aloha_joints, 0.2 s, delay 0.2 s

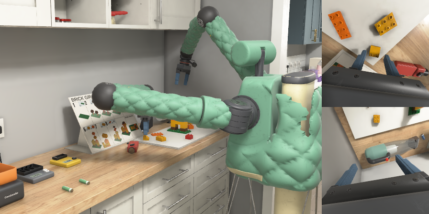R joints 147 -12 137 102 45 66 125, 732 -465 260, 11 13 -98, -1 99 13, 110. L joints 103 40 -100 120 97 -83 107, 638 79 61, 0 0 -100, -46 89 0, 50. Torso joints 564. Camera -544 1833 576, 52 -84 -18, -85 -53 0
[1.802, 0.693, -1.751, 2.100, 1.701, -1.451, 1.866, 0.46, 2.561, -0.213, 2.399, 1.774, 0.791, 1.146, 2.178, 1.00, 0.564]

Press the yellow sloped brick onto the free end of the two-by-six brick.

[1.801, 0.688, -1.751, 2.097, 1.702, -1.451, 1.868, 0.46, 2.561, -0.213, 2.399, 1.774, 0.791, 1.146, 2.178, 1.00, 0.564]
